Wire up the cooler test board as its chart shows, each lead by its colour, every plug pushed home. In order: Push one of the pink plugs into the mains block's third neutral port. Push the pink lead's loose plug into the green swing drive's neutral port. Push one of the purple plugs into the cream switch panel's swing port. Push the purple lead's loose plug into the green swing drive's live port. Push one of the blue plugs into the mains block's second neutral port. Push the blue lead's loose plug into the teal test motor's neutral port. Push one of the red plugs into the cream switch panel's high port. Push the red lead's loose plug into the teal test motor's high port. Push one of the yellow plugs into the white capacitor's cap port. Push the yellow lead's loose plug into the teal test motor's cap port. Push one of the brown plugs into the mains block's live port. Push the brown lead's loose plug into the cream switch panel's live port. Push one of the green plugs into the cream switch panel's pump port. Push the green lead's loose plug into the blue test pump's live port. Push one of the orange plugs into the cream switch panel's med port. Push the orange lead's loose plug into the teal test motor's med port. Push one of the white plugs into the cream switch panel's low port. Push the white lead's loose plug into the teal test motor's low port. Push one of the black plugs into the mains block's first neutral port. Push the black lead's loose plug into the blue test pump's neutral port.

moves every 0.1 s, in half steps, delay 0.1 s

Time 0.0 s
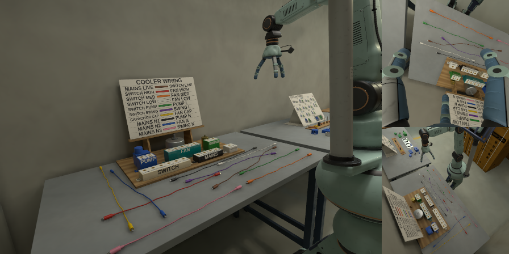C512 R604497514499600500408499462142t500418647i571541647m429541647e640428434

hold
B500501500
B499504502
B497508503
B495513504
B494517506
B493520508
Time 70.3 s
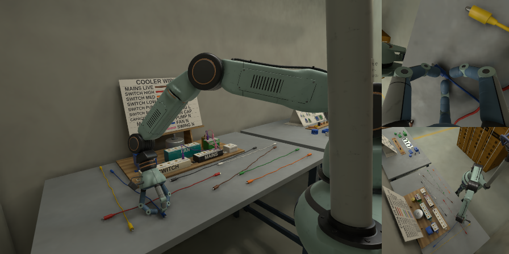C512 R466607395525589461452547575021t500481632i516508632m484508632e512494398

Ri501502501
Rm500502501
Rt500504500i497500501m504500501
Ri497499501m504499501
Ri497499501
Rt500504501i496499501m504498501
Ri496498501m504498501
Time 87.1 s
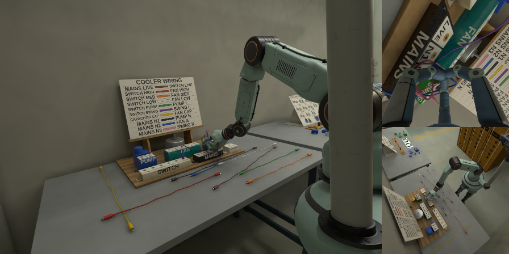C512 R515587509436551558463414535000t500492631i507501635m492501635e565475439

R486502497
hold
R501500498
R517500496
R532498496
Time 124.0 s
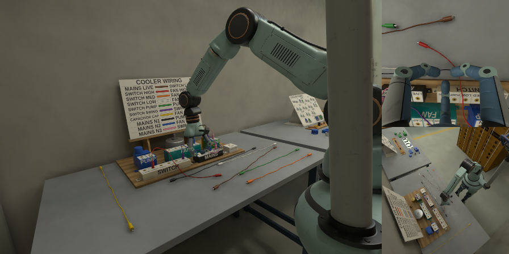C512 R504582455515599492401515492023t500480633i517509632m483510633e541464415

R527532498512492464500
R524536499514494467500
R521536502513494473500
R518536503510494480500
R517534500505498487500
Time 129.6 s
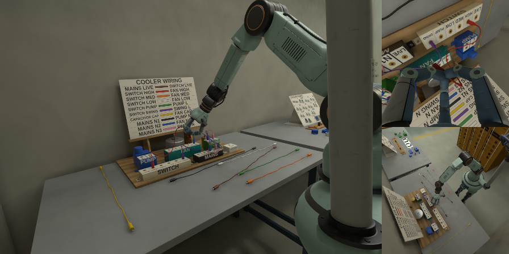C512 R488562489438575523429434523000t500492630i508501634m492502634e560455420

R452504528511514526500
R448506528509516525500
R446508528509516525500
R440516532509518525500
R436524535510518523500
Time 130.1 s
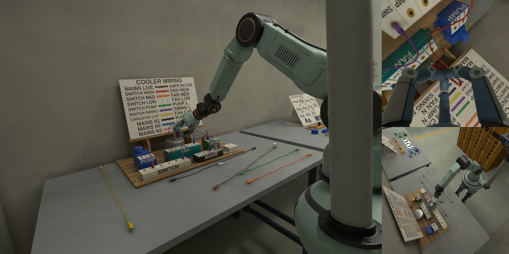C512 R474564498428557539449418526000t500492630i508501634m492502634e553464424

R442540532507512516500
R453552524
R471552512
R490544503
R496526498502500501500
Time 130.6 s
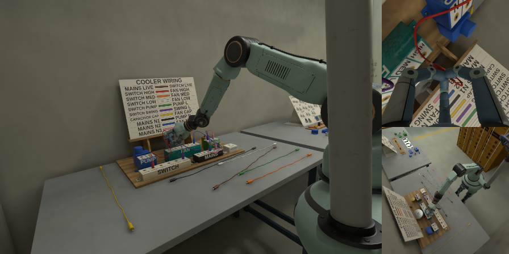C512 R464575504426551544456414526000t500492630i508501634m492502634e546477429

hold
hold
R501500498
R502500496499500502500
R503500486500500506500
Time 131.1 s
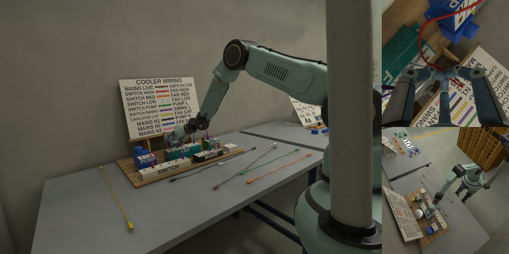C512 R464577504426551544456414526000t500492630i508501634m492502634e545479430

R505502476498500510500
R503508482
R500516494
R500518500
R502512501
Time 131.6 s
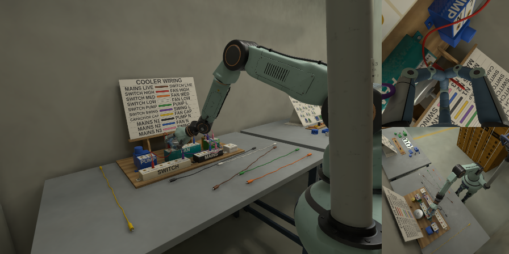C512 R465579500424548544460412527000t500492630i508501634m492502634e544480430

R507504503
R514502503
R517500505
R519500506
R519500506
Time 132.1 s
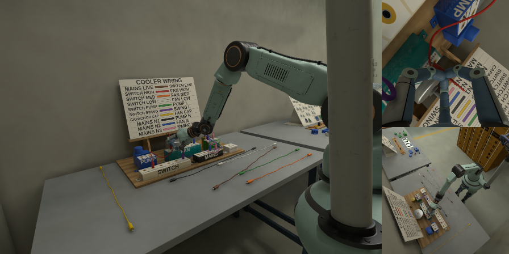C512 R468580501424548544460412527000t500492630i508501634m492502634e546480431

R517500505
R513500505
R511500505
hold
R500500500
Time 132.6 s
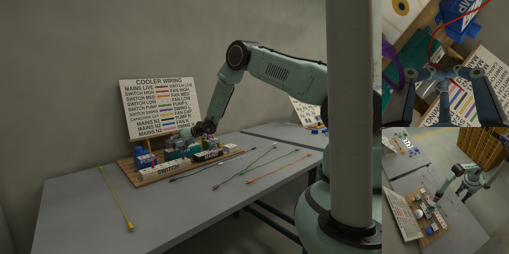C512 R471580503424548544460412527000t500492630i508501634m492502634e547479432

R488498497
R476496495
R469498502
R467498512
R478498511
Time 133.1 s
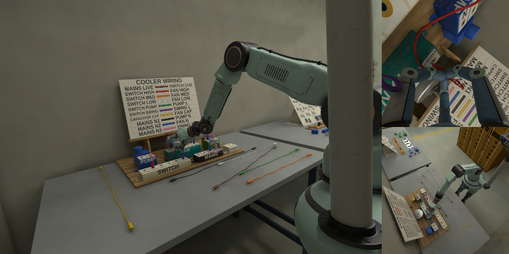C512 R466579503424548544460412527000t500492630i508501634m492502634e546480432

R492500503
hold
hold
hold
R501502503501500503500
R501504503
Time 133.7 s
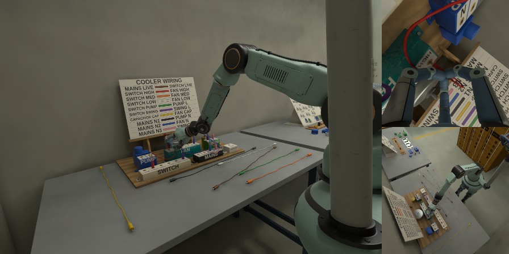C512 R464579504424548544460412527000t500492630i508501634m492502634e544482432

R500506500500500500500
R500506500
R500510500
R500512500497500497500
R500514500496500494500
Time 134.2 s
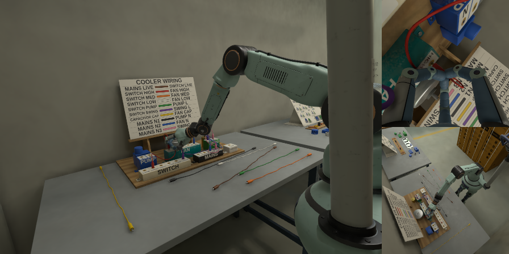C512 R464581504423547544461412526000t500492630i508502634m492502634e544483432

R500516500497500492500
R500518500495500491500m522490481
R500520500i479490481
R500522500
R500524500t500508494i478489481
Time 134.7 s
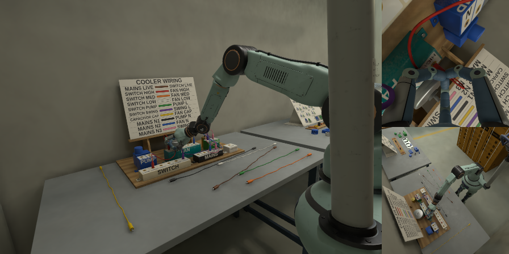C512 R464582504426552542457414529000t500493630i508503634m493503634e544483432

R500520500
hold
Rt500508493m522488480
R500514500
R500510500
R500506500
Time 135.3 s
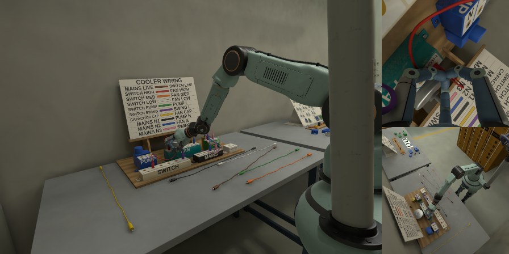C512 R464583504426552542457415529000t500494630i508503635m493504635e544484432

R500502500
R500502500t500509493
R500502500
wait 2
Rt500508494i480491482m520490482
Rt500500498i491497490m509497490
Rt500491502i504504496m496504496
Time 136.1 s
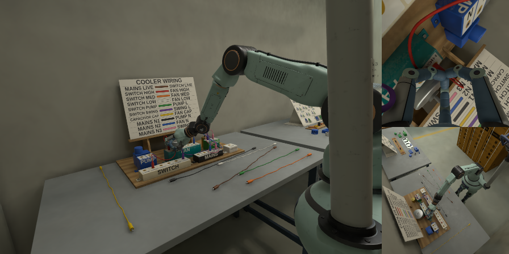C512 R464582504426552542456415529000t500493630i508502635m493503635e544483432

Rt500488503i508507498m491507498
R501500498t500487504i509508499m490508499
Rt500488503i506505501m493505501
Rt500490503m497501501
Rt500490503i500500501m500500501
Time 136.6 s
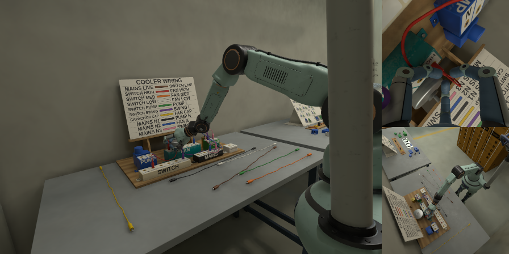C512 R464582504426552542456415529020t500484631i516510632m484510632e544483432

R506502496
R514490493t500490504
R528476485
R544460477t500496502
R556446469498500499500t500500501
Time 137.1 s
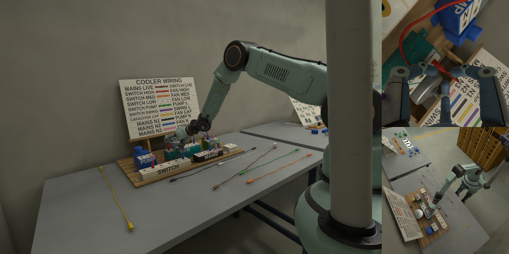C512 R467579502426553542456415529027t500475634i516510633m483510633e546479431

R567440462490498498500t500502500
R573436458484498496500t500504499
R576436457479496494500t500504499
R576436455476496490500t500504498
R573440454474496489500t500503499
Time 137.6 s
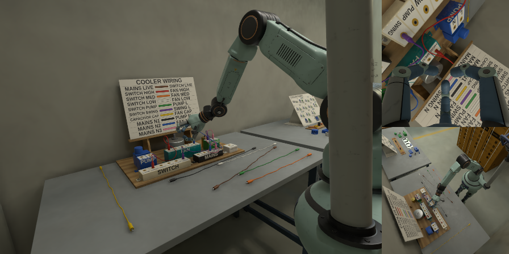C512 R485562492427558536454419537025t500477634i516510633m483510633e559458422

R557446443473494487500t500502499
R536460426472494484500
R505480413473494482500
R469504412471496482500
R445522417471496480500
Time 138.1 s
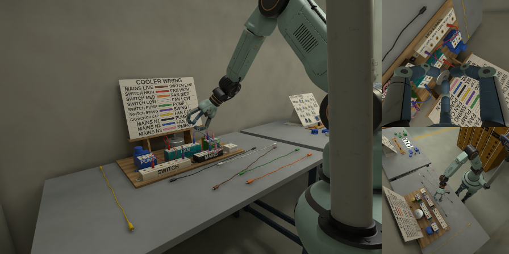C512 R497550474433572518444436552023t500480633i516510633m483510633e568443408

R438528423472496478500
R439528428473496476500
R439528428474498474500
R437530427474498474500
R435530426474500472500
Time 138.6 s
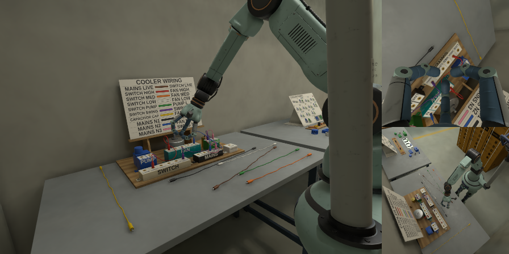C512 R481557452449586496432463564023t500480633i516510633m483510633e558446406

R435530426478500469500
R434530424480500468500
R436530424480502468500
R434530424480504468500
R436530424485506468500
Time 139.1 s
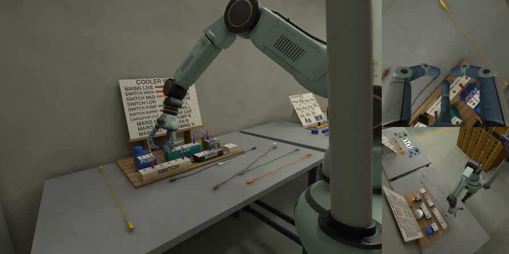C512 R464566430476594477427498568023t500480633i516510633m483510633e539458404

R435530420488506467500
R436532418488506467500
R440534420489508468500
R447540418493508469500
R451550418495508470500
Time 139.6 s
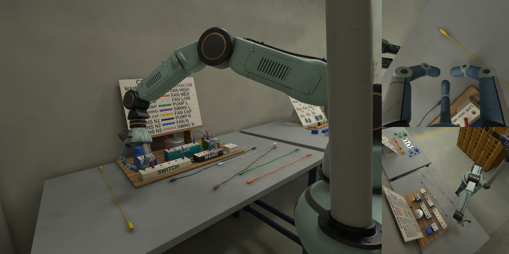C512 R447574408504594465435529570023t500480633i516510633m483510633e518481399

R463560427496510473500
R477568445496510477500
R488564461499508482500
R497554475500504489500
R500534485
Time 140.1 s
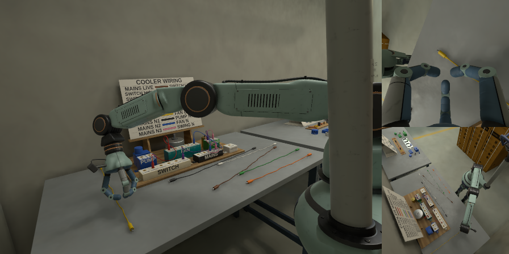C512 R439590390524589461451546574023t500480633i516510633m483510633e505515390

R500516496
hold
hold
hold
R506502496
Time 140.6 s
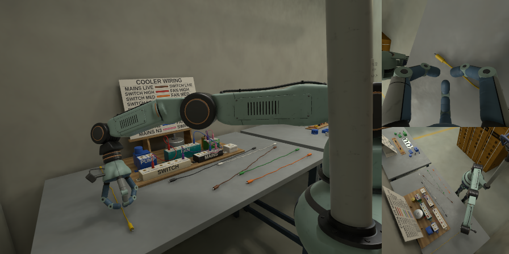C512 R439595388526588461452547574023t500480633i516510633m483510633e504520389

R512508492
R514524482
R512540475
R512546475
R513544479
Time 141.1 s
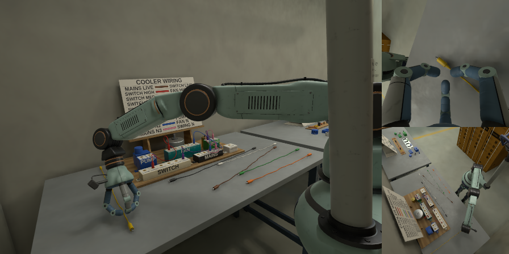C512 R442602384526588461452547574023t500480633i516510633m483510633e504514388

R509534489
R504526495
R501514498
Rt500501500
Ri501502501
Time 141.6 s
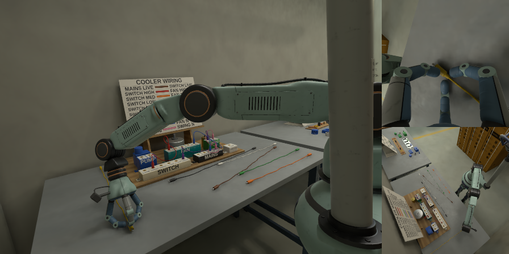C512 R444607382525589461452546574021t500480632i516508632m484508632e504515387

hold
Ri501503502
Rt500504501i497500502m503500502
Ri497499501m504499501
Rt500504501i496499501m504499501
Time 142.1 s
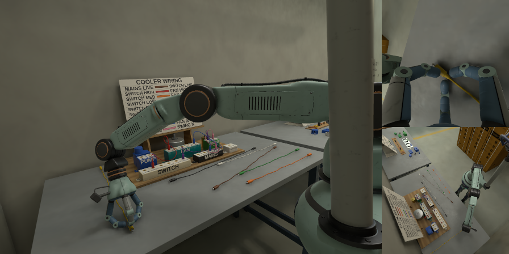C512 R444607381525589461452546574018t500482632i515508632m485508632e504514387

Ri496498500m504498500
Rt500503501i496498500m504498500
Ri496498500m504498500
Ri496498500m504498500
Ri499500500m501500500
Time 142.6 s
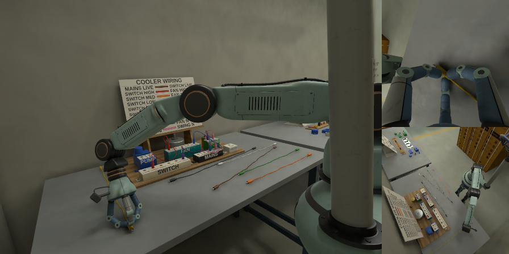C512 R444607381525588461452547574010t500484631i510505633m490505633e504515387

Rt500503501i500500499m500500499
hold
Rt500499501i498499499m502499499
Rt500504499i492495495m508495495
Rt500509495i486492489m514492489
Rt500513493i482490484m518490484
R500506500t500511495i482491485
R499486502t500506499i483493486m517493486
R498462506497500501500
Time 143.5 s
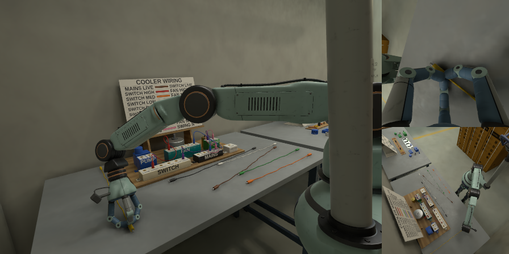C512 R444608382525589461452546574002t500490626i509501631m492501631e504515387

R494434509497500503500
R494418510496500505500t500506497i481493485m518493485
R491402505495498507500
R489394495494498509500t500507497m519492485
R483392482495498511500
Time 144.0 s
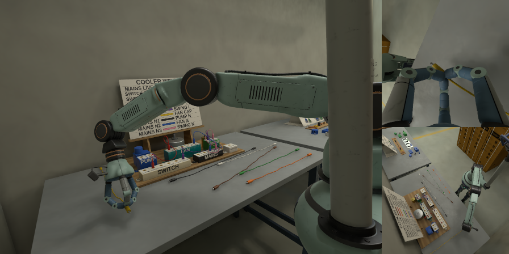C512 R442586383521588458449547572001t500491628i508501632m492501632e507497389

R481400473495498513500i481492484
R475404462495498513500t500508496i480492484m520492484
R471408454495498513500i480492483m520492483
R468408450495498513500t500508495
R468410450495500513500i479492482m521491482
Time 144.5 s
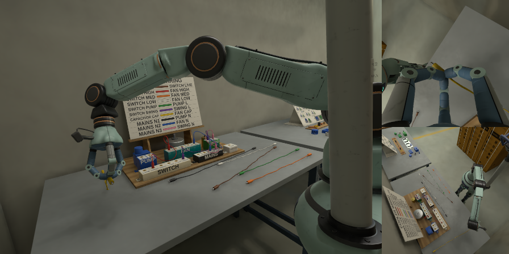C512 R434559373511589455442543569001t500492629i508501634m492501633e511483383

R466410450497500514500
R467408448498500514500
R466410450498500514500t500509495
R466410452498500514500
R471408454498502516500t500509494i479491482
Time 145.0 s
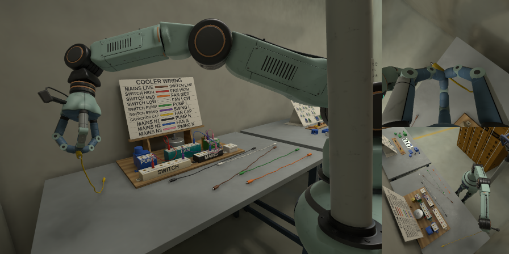C512 R425533359499588453437536569000t500492630i508501634m492501634e511479376

R483412461500502517500
R514438486501500513500
R543470515500500511500
R567498538501502513500t500509494
R579516549503502514500
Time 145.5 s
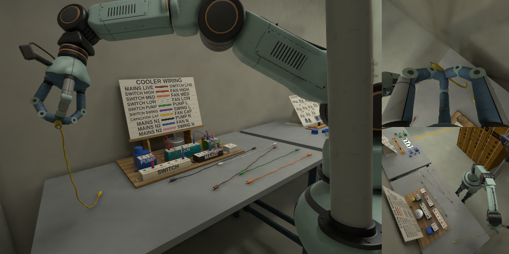C512 R426517355488588453433528569000t500492630i508501634m492501634e520465375

R588526555505502515500
R587530557505502515500
R589530558505502515500
R590530560507502516500
R588530559507502514500
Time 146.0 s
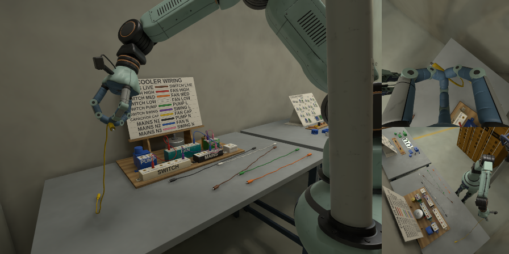C512 R451524372471586457432513572000t500492630i508501634m492501634e551439380

R588532559507502514500
R586530561509502515500
R586530561509504515500
R586530561510504513500
R586530561512504513500i478491481
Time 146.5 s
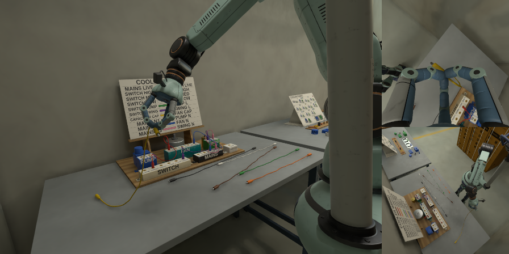C512 R472532387458584464433498574000t500492630i508501634m492501634e567433381

R584528560512504513500
R584528560512504513500
R585528562513504512500m522491481
R583528562513506512500
R586530561513506512500
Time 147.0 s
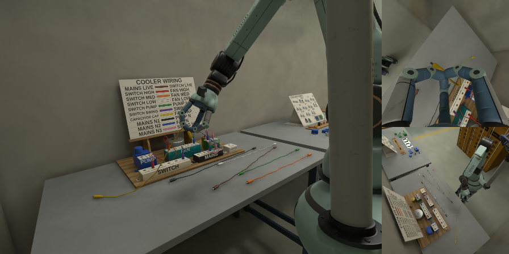C512 R496540405446581475438482576000t500492630i508501634m492501634e579430379

R586528561513506510500
R586528561515506510500
R586528559515506510500
R588528559514506508500t500510493
R588528559514506508500
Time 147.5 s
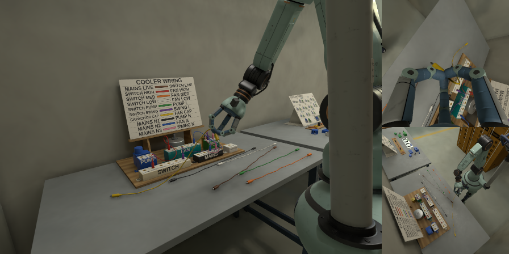C512 R523548423435576490446464576000t500492630i508501635m492501634e584430384

R588530559515506506500
R589530558515506506500
R589528558517508507500
R589528558517508507500
R591528558516508504500
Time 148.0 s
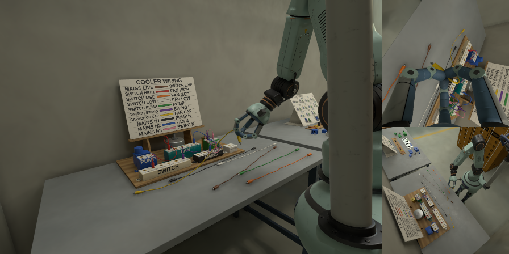C512 R545555438430572503453451574000t500492630i508501635m492501634e588433395

R591528558516508504500
R590530556516506504500
R590530556516506504500
R591530558516508502500
R588528555514510502500
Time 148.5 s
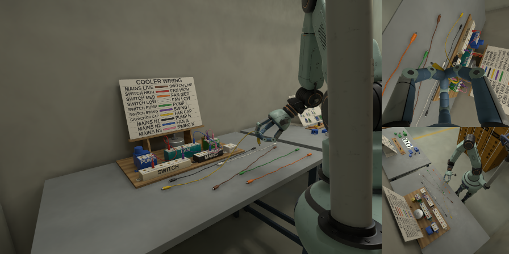C512 R573563455427566519461437567000t500492630i508501635m492501634e604443414

R590530556514510502500
R588528555517508500500
R590530556517508500500
R589530558515508500500
R580528565514510497500
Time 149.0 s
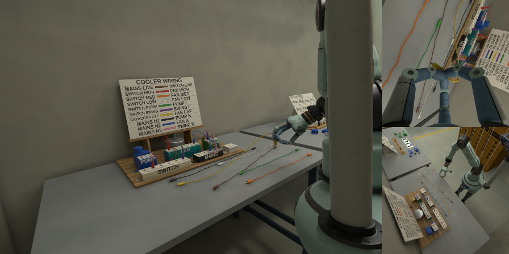C512 R598572470428561534467427560000t500492630i508501635m492501634e621455424

R565524574514510497500
R517514580514510497500
R468502584514510497500
R432492576514510497500
R413486566514508497500
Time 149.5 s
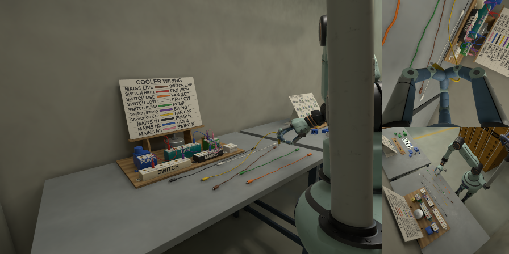C512 R606576490432557546470421554000t500492630i508501635m492501634e623462430

R404484561514508497500
R402482560512510496500
R404482561512510496500
R404482561512508496500
R406484561510508496500
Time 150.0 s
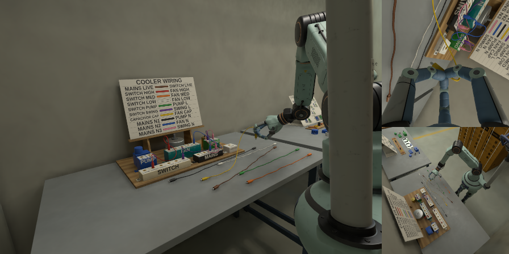C512 R579571509439553559470416546000t500492630i508501635m492501634e602461434

R405488563511508494500
R410496567509508495500
R417504566508508497500
R447504541505504498500
hold
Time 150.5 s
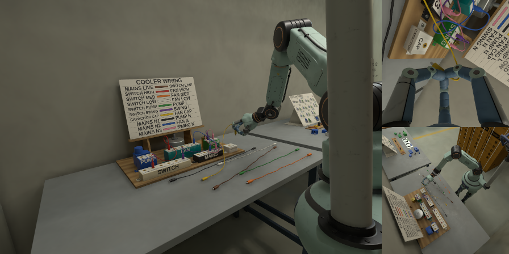C512 R557571527445551566469414541000t500492630i508501635m492501634e588465438

hold
hold
hold
hold
R497500501
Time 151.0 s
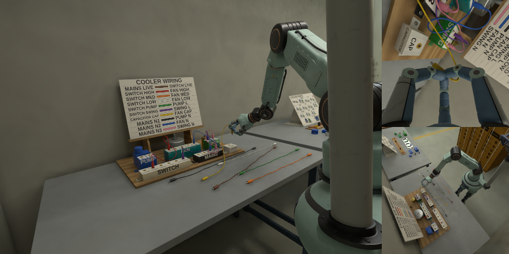C512 R556570527446551567469414540000t500492630i508501635m492501634e588465438

hold
hold
hold
R487532516501502498500
R476560531503502499500
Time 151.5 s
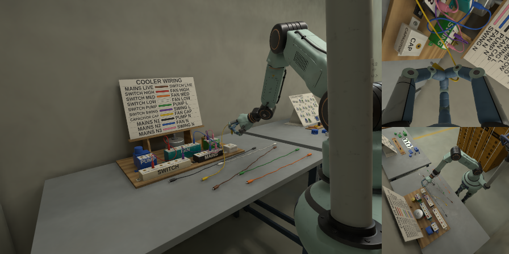C512 R555573529446551567469414540000t500492630i508501635m492501634e587468440

R481564525
R493554508
R500530500
hold
hold
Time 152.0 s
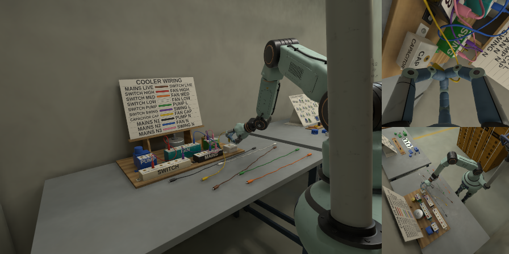C512 R553584532446550568469414540000t500492630i508501635m492501635e586477445

hold
hold
hold
hold
hold
R502504501
